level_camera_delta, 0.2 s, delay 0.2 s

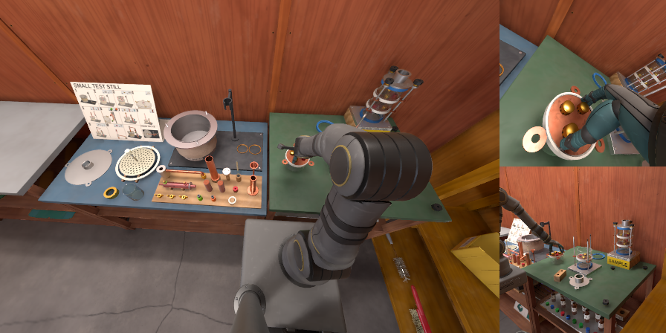R 214 594 446, -3 100 6, 52 -4 85, 74, tips 13 -3 104, 18 83 106, 3 84 105. Base. Camera 667, 0 84 54, 100 0 0

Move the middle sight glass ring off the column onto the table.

R500477499500500500501t500498500i500502499m500500500 B500500500
